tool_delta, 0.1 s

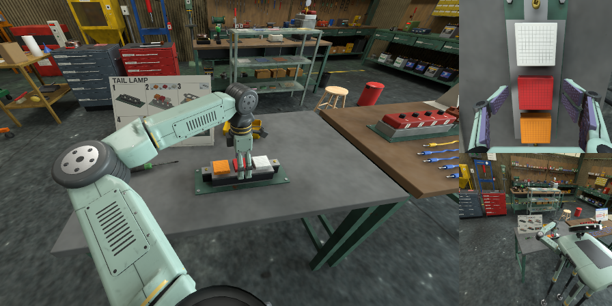R 41 436 453, 5 100 1, 16 0 -99, 95. Base. Head -7 40. Camera 496, 0 64 77, 100 0 0

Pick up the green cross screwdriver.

R500500491
